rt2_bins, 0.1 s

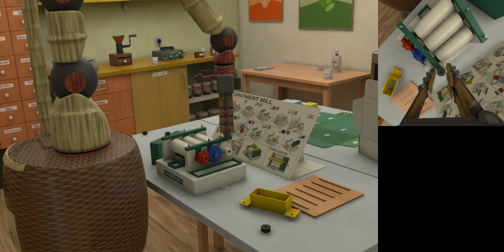R 472 -80 873, 1 0 -100, 53 85 1, 29. Base. Camera -219 -1152 1254, 44 85 -28, 88 -47 -6

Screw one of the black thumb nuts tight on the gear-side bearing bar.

0 128 128 128 128 128 169 199 128 128 128
